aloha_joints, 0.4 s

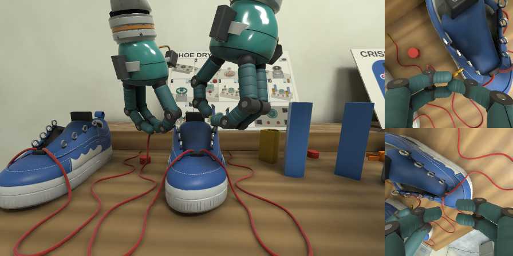R joints 112 60 -66 124 -90 78 55, 433 -29 124, 17 29 -94, -78 -55 -30, 18, tips 0 -18 130, 12 17 130, -12 17 130. L joints 114 59 -72 118 -97 82 -41, 487 65 98, 27 -11 -96, -59 -80 -7, 0, tips 0 7 129, 12 -4 131, -12 -3 130. Torso joints 378. Base. Head 0 10. Camera 187 0 158, 98 0 -17, 0 -100 0
[1.985, 1.023, -1.259, 2.068, -1.698, 1.436, -0.710, 0.00, 0.000, 0.007, 0.129, 0.012, -0.004, 0.131, -0.012, -0.003, 0.130, 1.962, 1.047, -1.146, 2.172, -1.564, 1.353, 0.957, 0.14, 0.000, -0.018, 0.130, 0.012, 0.017, 0.130, -0.012, 0.017, 0.130, 0.378, 0.000, 0.000, 0.000, 0.000, 0.175]

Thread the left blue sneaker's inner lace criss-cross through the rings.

[1.968, 1.045, -1.248, 2.197, -1.743, 1.388, -0.857, 0.00, 0.000, 0.005, 0.128, 0.012, -0.001, 0.129, -0.012, -0.002, 0.129, 1.958, 1.050, -1.174, 2.247, -1.601, 1.330, 1.029, 0.14, 0.000, -0.019, 0.130, 0.012, 0.017, 0.130, -0.012, 0.017, 0.130, 0.376, 0.000, 0.000, 0.000, 0.002, 0.175]
